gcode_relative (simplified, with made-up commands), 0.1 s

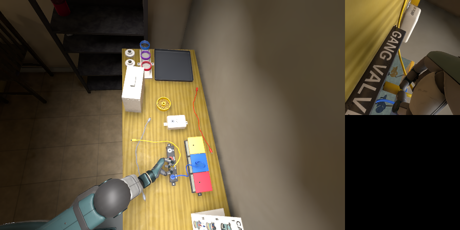R 346 -530 863, -10 -94 -32, 98 -15 14, 0, tips 16 37 107, 19 52 108, 7 45 63. Base. Camera 256 -380 1818, 39 -15 -91, -5 -99 14

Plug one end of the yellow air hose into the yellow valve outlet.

G91 G1 X0.0 Y0.0 Z-2.4 A0.0 B0.0 C0.0 S0.2
